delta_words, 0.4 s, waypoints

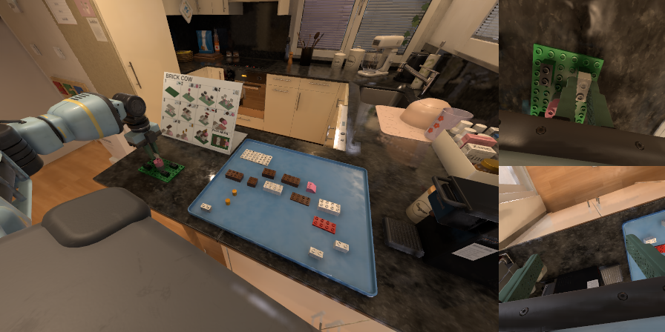R 353 219 -40, 0 100 0, -87 0 50, 110. L -394 433 535, 0 100 0, 42 0 91, 14. Base. Head 30 43. Camera 1387, 0 68 73, 100 0 0

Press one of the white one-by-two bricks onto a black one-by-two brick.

R up 1 away 1 tipaway 0 L tipaway 0 open 15 B500500500 E498500
